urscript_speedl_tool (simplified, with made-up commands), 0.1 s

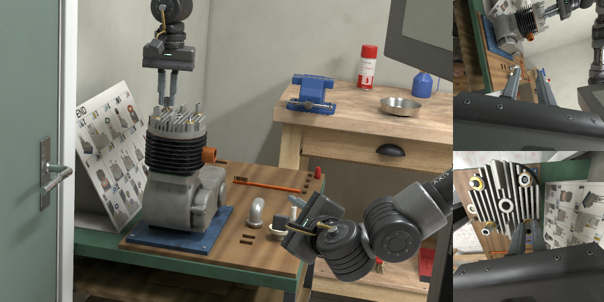R -101 420 1646, 0 100 0, -100 0 5, 12. L 153 512 1263, -35 9 93, 47 -84 26, 30. Base. Camera 1542, 2 31 95, 100 -8 0

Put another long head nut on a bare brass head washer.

right: speedl(in_tool([0.000, 0.000, 0.000, 0.00, 0.00, 1.99]), a=5)
right: rq_move(255)
left: speedl(in_tool([0.000, 0.000, 0.000, 0.00, 0.00, 0.00]), a=5)
left: rq_move(186)
set_base([0.000, 0.000, 0.00])
